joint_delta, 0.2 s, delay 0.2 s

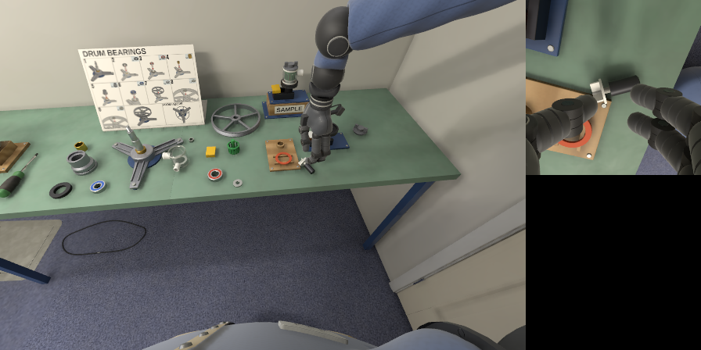R joints 121 32 -127 119 -61 14 -27, 664 -159 81, -1 1 -100, -95 -32 0, 30, tips 0 -27 177, 15 25 178, -15 25 178. Torso joints 594. Base. Camera 133 -5 605, 64 0 -77, 0 -100 0

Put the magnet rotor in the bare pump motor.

R522484467503532506055501t500500500i500500500m500501500 B500500500
